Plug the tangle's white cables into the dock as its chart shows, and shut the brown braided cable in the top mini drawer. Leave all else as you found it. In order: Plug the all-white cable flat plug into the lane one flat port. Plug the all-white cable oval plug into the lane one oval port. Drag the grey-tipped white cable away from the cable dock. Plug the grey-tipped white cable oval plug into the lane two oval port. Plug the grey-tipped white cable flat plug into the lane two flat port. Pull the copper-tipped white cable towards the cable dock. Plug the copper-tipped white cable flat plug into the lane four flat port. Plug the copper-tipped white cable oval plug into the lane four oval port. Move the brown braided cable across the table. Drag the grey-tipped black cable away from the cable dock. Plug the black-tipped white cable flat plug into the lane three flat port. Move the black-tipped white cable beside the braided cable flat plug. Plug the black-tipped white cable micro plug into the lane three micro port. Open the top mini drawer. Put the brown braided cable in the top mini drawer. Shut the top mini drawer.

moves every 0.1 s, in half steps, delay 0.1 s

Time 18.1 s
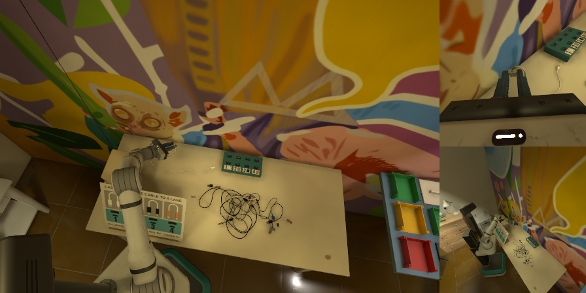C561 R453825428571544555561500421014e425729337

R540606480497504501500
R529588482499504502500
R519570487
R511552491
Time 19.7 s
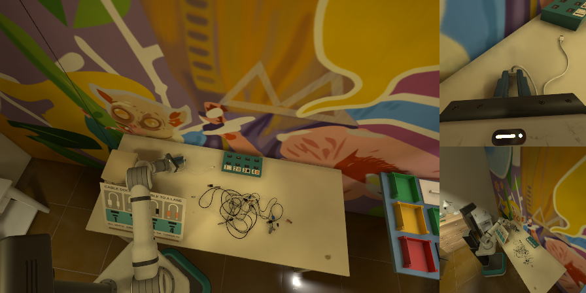C561 R463858423570551550558500419014e430749346

R488508492485500518500
R489512490485500520500
R491512491485500520500
R491514491485500520500
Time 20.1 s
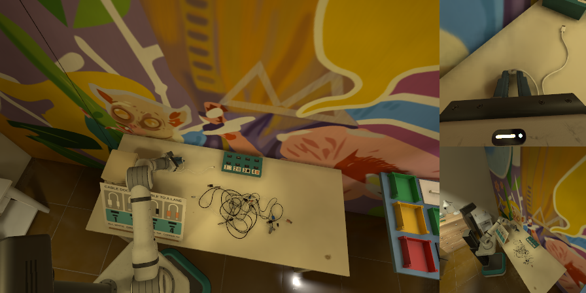C561 R461859422562564545558500419014e432744345

R492516491485500520500
R492516491485500520500
R496514494485500520500
R497512495485500520500
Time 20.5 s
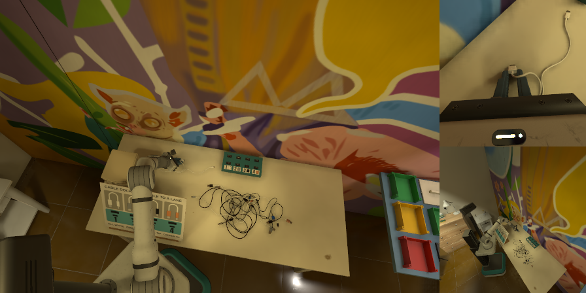C561 R459860420553576538558500419014e434740344

R499510497
R499510497496500507500
hold
hold
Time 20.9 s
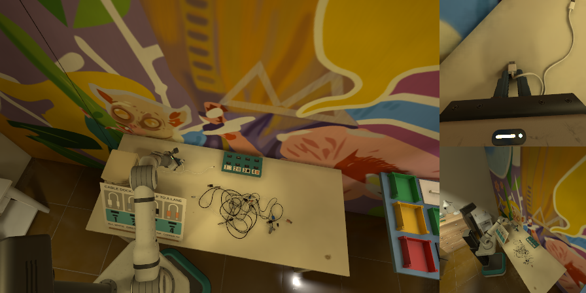C561 R458861420546582533558500419014e436739343

hold
hold
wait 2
R503496499501506504500
R503484499502516507500
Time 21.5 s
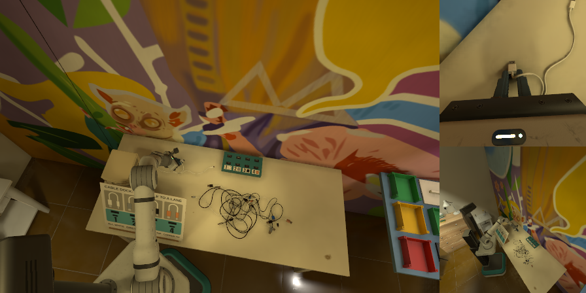C561 R458861420546582533558500419014e436739343

R506464500505528510500
R510448501509538516500
R524440504513546519500
R539438509514554522500
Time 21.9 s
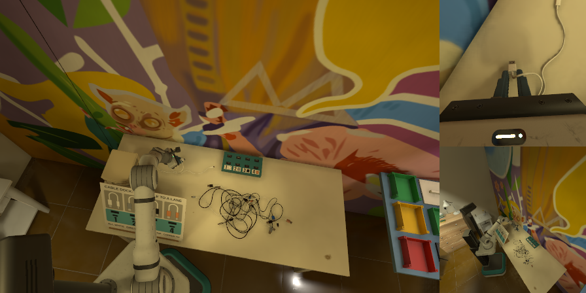C561 R459854420544585528541508409014e438735341

R552442515513558523500
R563450519515558524500
R569454521515556524500
R569456521515556524500
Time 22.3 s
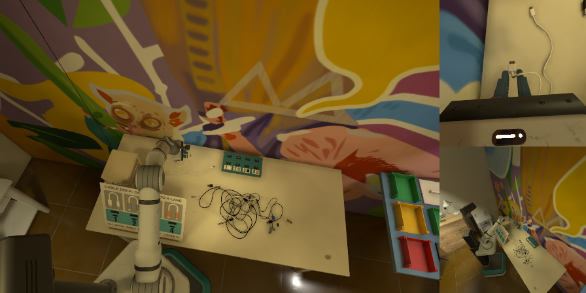C561 R470842423539590520498522403014e446730339

R573464516515556524500
R577474511516558522500
R580484506516558522500
R582492502515556524500
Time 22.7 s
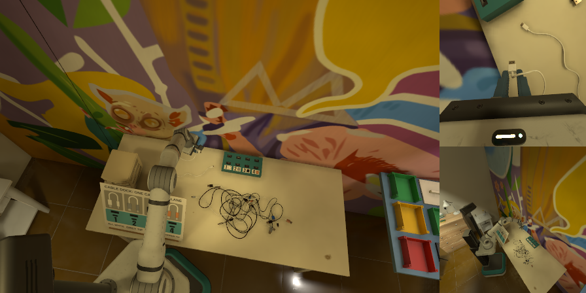C561 R486834427530594515453528416014e457730339

R585496499515556524500
R585500497513556523500
R585502499513556523500
R586506501515556524500
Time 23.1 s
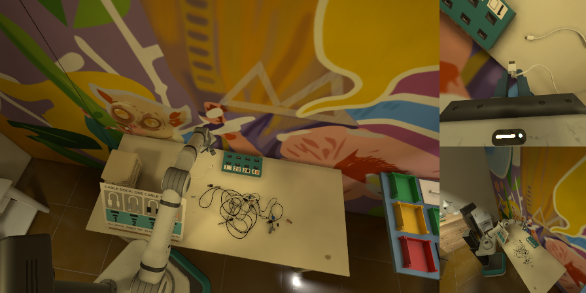C561 R504833427518597515419524447014e470734338

R585512505516558522500
R582516506516556522500
R573524508514550522500
R565530509513544519500
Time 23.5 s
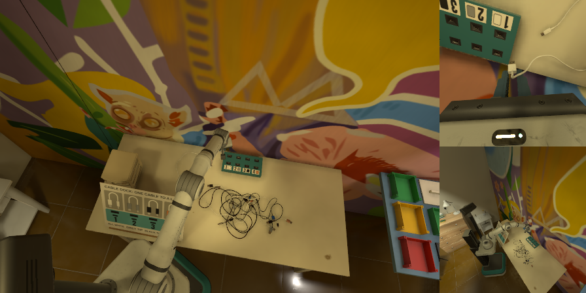C561 R522835428509598520401511489014e483742337

R546532509509532511500
R530530506506520506500
R514522503503512503500
R504516499501504503500
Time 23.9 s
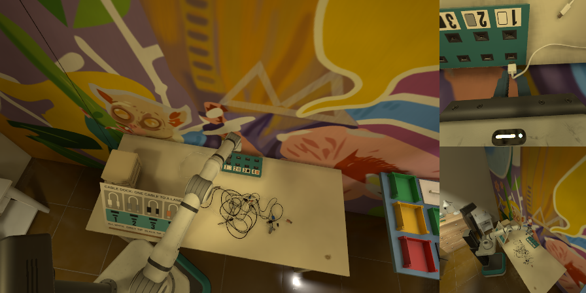C561 R533842430504597526401500514014e490753337

R500506500
hold
hold
R499510502
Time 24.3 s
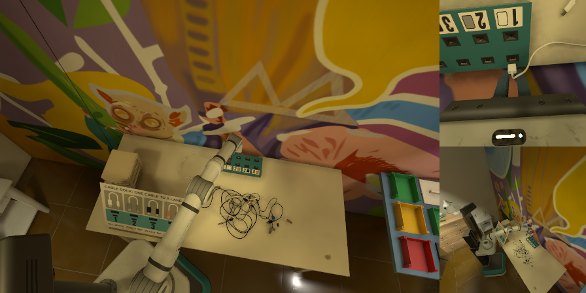C561 R534844430503596526401499516014e491755337

R499518504502500501500
R497518501
R498510499
R498506499
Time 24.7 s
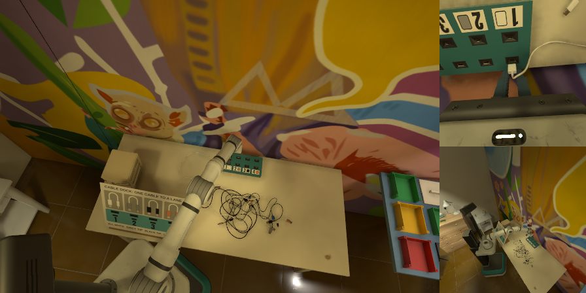C561 R533847430503596527401499516014e491757338

R500506500
hold
hold
R500502500
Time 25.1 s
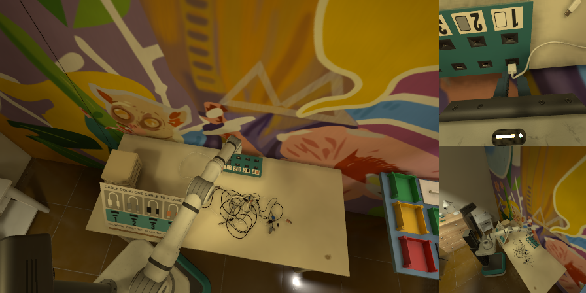C561 R533849430503596527401499516014e491757338

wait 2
R498504499
R497504501
hold
R495504503
hold
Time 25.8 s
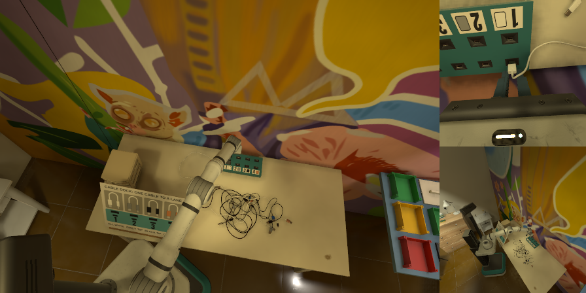C561 R533849430504596527401499516014e491757338

R496504501
R497506501
R497508501
R500510500
hold
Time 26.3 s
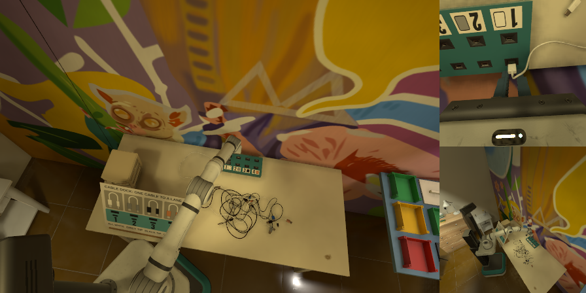C561 R533849430504596527401499516014e491758338

R502512501
hold
hold
R500506500
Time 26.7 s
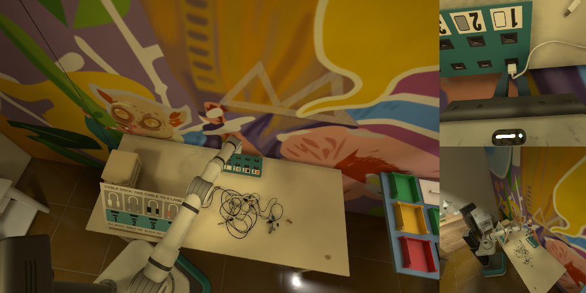C561 R533849430503596527401499516014e491758338

R498502499
hold
R498504499
R500504500
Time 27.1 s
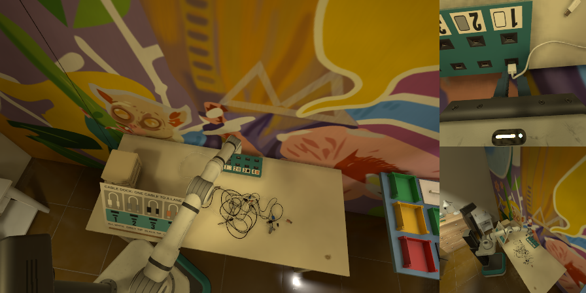C561 R533849430503596527401499516014e491757338

R501504498
R503504499
R504504499
R505504497
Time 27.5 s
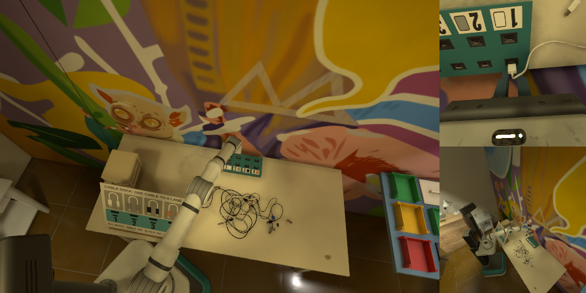C561 R533849430503596527401498516014e491757338

R505504497
R503506499
R500508500
R498510499
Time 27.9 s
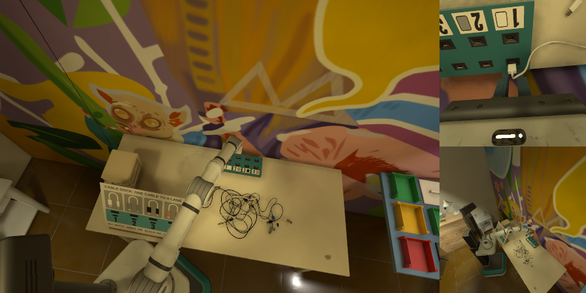C561 R534849430503596527401499516014e491758338

R496512501
hold
hold
R498506499
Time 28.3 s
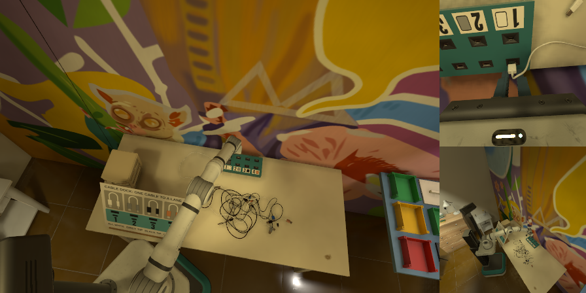C561 R534849430504596527401500516014e491758338

R498502499
hold
R498504499
hold
R496504499
hold
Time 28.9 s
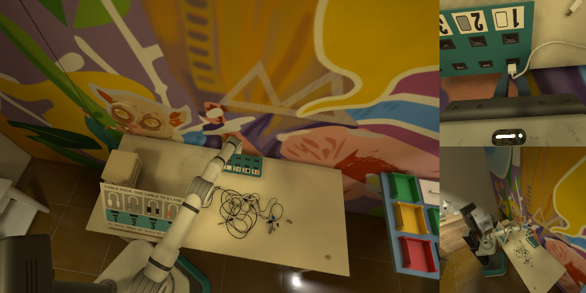C561 R534849430504596527401499516014e491757338

R494504500
R493504502
hold
R497506501
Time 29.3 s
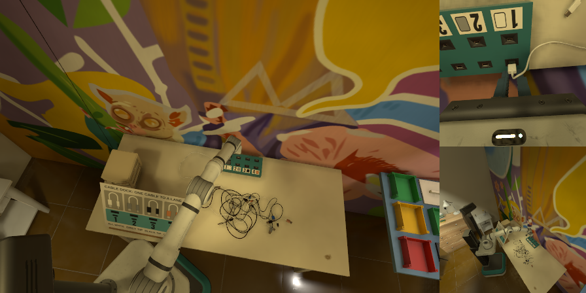C561 R533849430504596527401499516014e491757338

R498508499
R500510500
hold
R502512501
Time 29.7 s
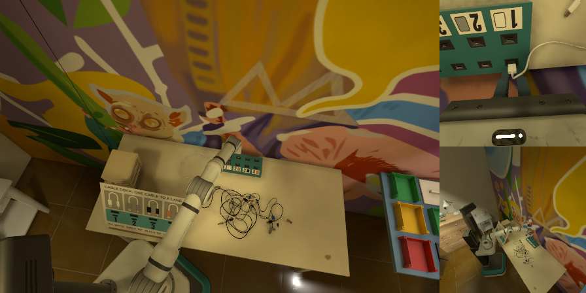C561 R533849430503596527401499516014e491757338

hold
hold
R499506502
R499502504
hold
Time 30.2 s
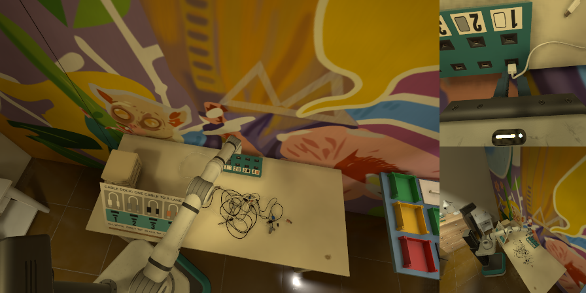C561 R533849430503596527401499516014e491758338

R499504504
R499504502
R502504501
R504504501
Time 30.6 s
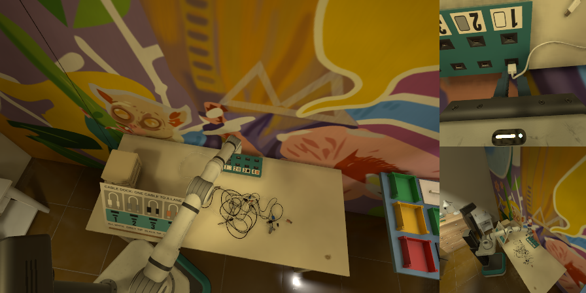C561 R533849430503596526401499516014e491758338

hold
R506504500
hold
R504506501
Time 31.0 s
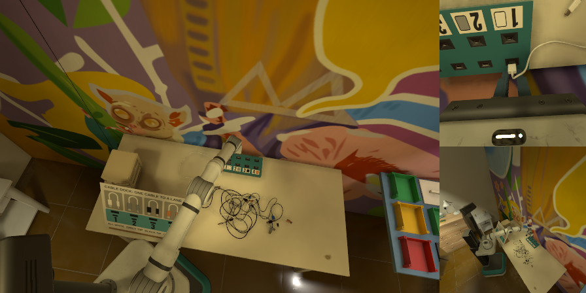C561 R534849430503596527401498516014e491758338

R502508501
R499510502
R497512501
hold
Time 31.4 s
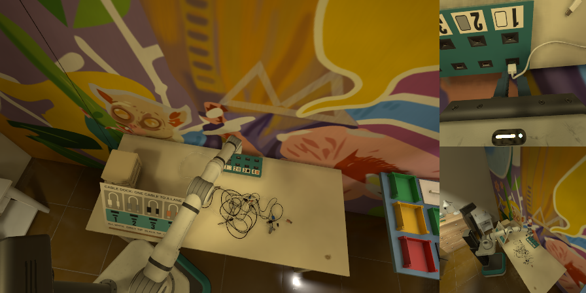C561 R534849430503596527401499516014e491758338

hold
R499506502
R501502503
hold
R501504503
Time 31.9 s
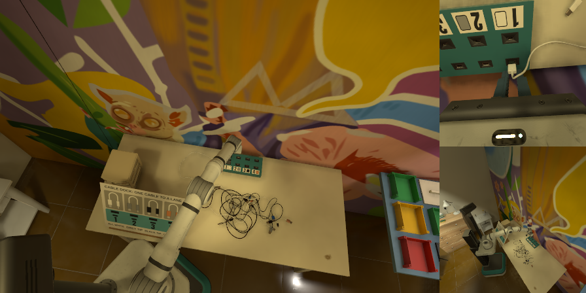C561 R534849430503596526401499516014e491758338

R499504502
R497504501
hold
R495504503
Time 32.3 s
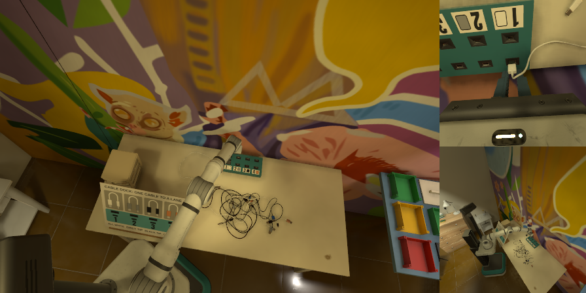C561 R534849430503596527401499516014e491758338

R493504502
hold
R497502501
R499504502
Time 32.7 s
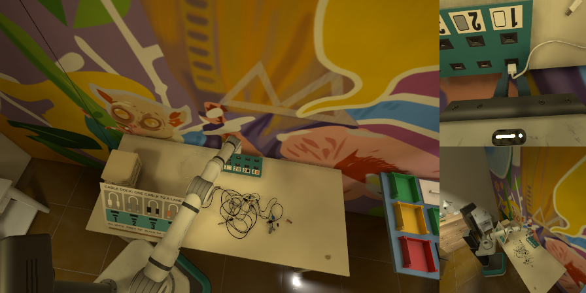C561 R533849431504596527401499516014e491758338

R500504500
R502506501
hold
hold
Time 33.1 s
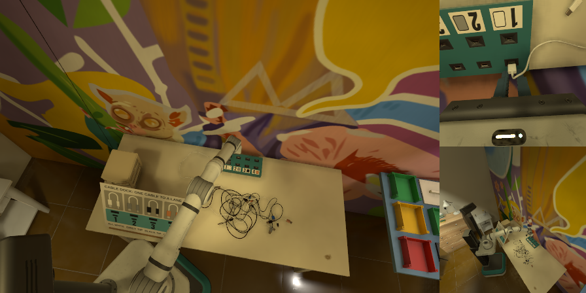C561 R533849430503596527401499516014e491759338

hold
R502508501
R502512501
R502514501
R500516500
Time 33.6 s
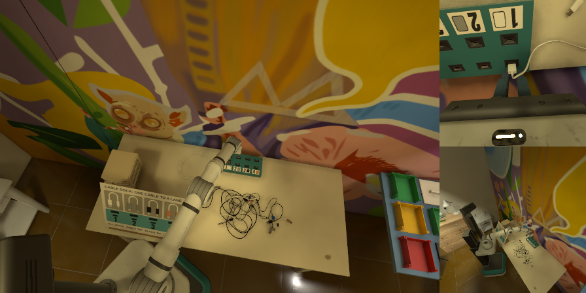C561 R533850430503596527401499516014e491759338

R500518500
R500520500
R500522500
hold
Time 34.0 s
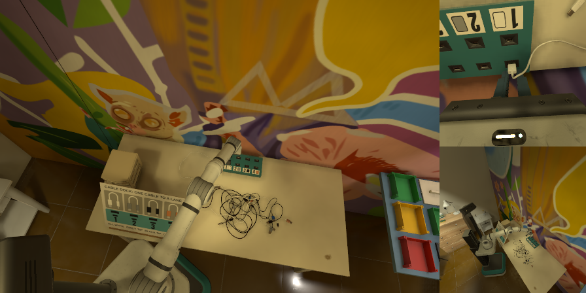C561 R533851430503596527401499516014e491760338

hold
R500508500
R500504500
R500502500
